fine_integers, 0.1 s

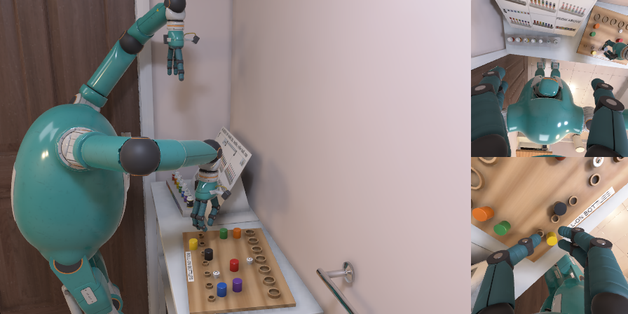R 351 -352 110, -5 -3 -100, -79 -61 6, 25, tips 0 -22 145, 12 21 146, -12 21 146. L 339 -4 529, 0 0 -100, 0 -100 0, 126, tips 0 75 145, 12 -74 147, -12 -74 147. Base. Camera 30 -1487 723, 32 89 -32, 94 -33 3
35075,-35207,11041,27775,-13662,-520,2528,0,-2166,14506,1152,2082,14624,-1151,2062,14647,33940,-406,52854,31406,-13,53,12610,0,7514,14544,1151,-7406,14654,-1152,-7406,14654,0,0,0

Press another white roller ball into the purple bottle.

34671,-41911,10716,28453,-12128,-476,2543,0,-2167,14500,1151,2093,14619,-1152,2145,14643,33982,-391,52824,31415,-13,53,12610,0,7514,14544,1152,-7406,14654,-1151,-7406,14654,-18,-15,2
